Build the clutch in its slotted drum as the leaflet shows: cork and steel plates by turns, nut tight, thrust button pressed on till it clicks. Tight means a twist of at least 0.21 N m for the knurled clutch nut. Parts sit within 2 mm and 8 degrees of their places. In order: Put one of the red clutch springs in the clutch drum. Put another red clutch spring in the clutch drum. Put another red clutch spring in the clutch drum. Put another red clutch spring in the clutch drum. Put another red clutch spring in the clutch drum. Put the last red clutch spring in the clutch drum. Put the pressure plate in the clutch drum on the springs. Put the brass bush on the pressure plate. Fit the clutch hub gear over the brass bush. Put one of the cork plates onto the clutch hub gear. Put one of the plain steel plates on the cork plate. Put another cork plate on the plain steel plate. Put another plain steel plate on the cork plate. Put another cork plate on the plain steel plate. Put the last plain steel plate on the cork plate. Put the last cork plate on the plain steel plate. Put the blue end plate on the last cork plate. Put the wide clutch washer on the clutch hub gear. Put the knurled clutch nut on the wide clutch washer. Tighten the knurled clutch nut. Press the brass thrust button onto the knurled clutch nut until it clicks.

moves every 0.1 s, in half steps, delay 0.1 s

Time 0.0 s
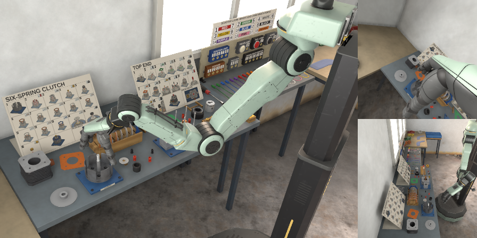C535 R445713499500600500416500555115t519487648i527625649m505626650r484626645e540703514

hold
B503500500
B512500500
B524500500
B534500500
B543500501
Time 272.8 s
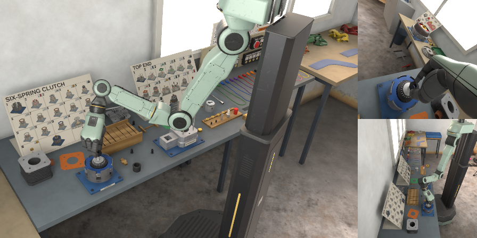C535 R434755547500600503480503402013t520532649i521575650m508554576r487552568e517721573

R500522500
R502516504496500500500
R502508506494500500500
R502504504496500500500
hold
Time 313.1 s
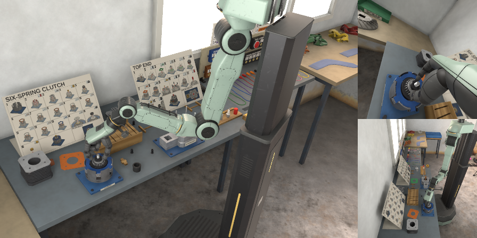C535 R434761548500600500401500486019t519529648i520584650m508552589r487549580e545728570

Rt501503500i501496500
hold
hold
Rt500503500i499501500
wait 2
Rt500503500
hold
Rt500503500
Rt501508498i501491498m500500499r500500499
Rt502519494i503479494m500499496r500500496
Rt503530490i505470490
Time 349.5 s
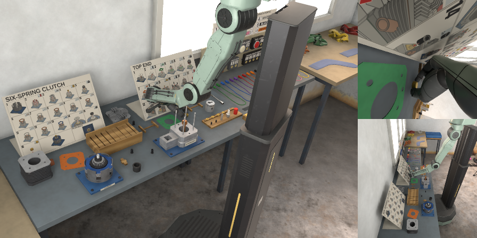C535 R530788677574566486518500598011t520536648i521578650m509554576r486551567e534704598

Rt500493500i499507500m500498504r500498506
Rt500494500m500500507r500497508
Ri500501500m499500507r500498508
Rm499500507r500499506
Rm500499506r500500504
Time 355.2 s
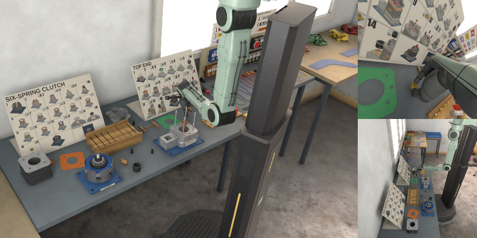C535 R532785676518598502506497600008t519535648i522572650m508553576r487550568e559710568

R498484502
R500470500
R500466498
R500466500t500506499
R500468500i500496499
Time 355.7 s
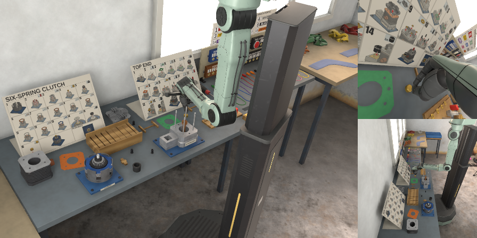C535 R531779676518598503506496600000t521546646i523562647m508554576r487552567e560710567

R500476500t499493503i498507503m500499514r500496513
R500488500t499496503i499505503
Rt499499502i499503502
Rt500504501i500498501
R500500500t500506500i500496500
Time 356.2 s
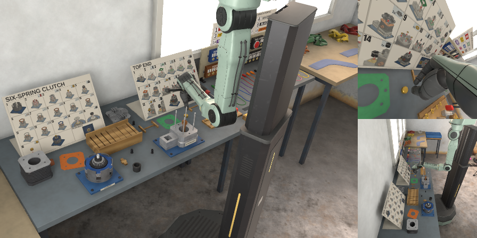C535 R531774676518598502506497600000t519543649i522567650m508553589r487548580e560710567

R500502500500500498500t500498500i499504500
R498504500499502492500t500493500i499509500
R496508498497502486500t500489500i498513500
R494512498496502478500t500488500i498513500
R494518498494504474500t500490500i499510500
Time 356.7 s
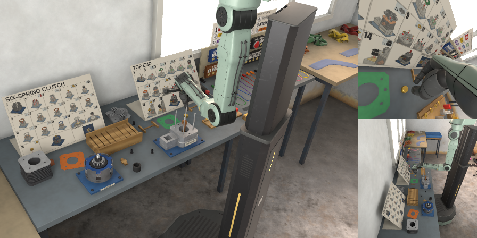C535 R531775676526597501507497600006t519538649i521575650m508553589r487548580e559711570

R492518499494506472500
R494518498496506470500
R492518499496504470500
R492518501494504470500
R494518500493504468500
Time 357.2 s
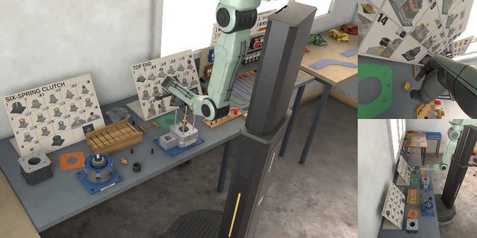C535 R531780675549587495511499599018t519530649i520582650m508553590r487548580e553710579

R494518500496502470500
R494518500496502472500
R496518500496504474500i500499500
R496518502498502478500
R496516502499500484500
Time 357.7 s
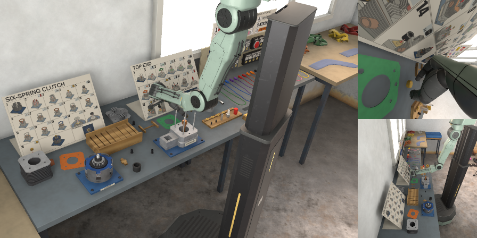C535 R530784675571570490514500599018t519530649i520582650m508553590r487548580e541707591

R498516500497500488500
R498514500497500492500
hold
R500502500500500500500
hold
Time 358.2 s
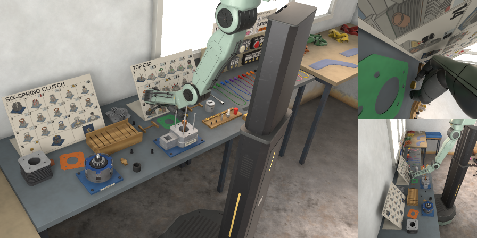C535 R530787676578562489514500599018t519530649i520582650m508553589r487548580e534704597

hold
R500502500t500502500i500499500
R500506500i500497500
Rt500506500i500494500
Ri500494500
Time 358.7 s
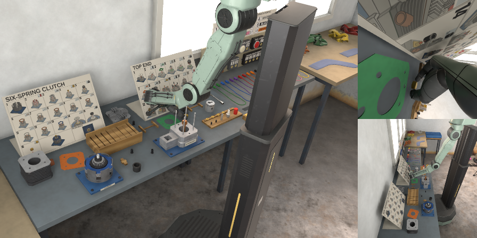C535 R530788676578562489514500599015t519532649i520580651m508553589r487548580e533704598

R500500498t500505500i501493500
Rt500505500i501492500
Rt500501500i500497499
Rt500505499i501493498m500499499r500501499
Rt501510497i502489496m500499496r500500496
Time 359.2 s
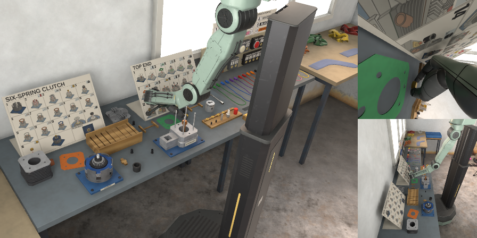C535 R530788675578562489514500599009t519536649i521575651m508553589r487548580e534704598

Rt501512496i502487496
Rt501513496i502486496m500500496r500500496
Rm500500496r500500496
Rt502511497i502488496m500500496
Rt502512497i502487496m500500496r500500497
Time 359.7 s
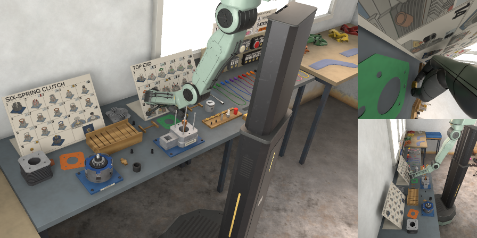C535 R530788675578562489514500599007t519537648i521574650m508552583r487548574e534704598

R500500500i502486496m500500496r500501497
R500496500t501513497m500500496r500501497
R500490500t502511497i502488497m500500496r500501497
R500486500t501507498i501492498r500501497
R500486500t501506498i501494498m500501498
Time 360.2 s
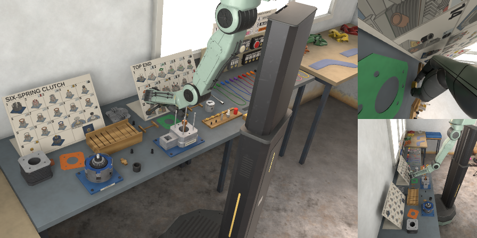C535 R530786675578562489514500599008t519536649i521574650m509553577r486550569e535705596

R500492500m500501500r500502499
hold
Rr500501501
hold
R500496500
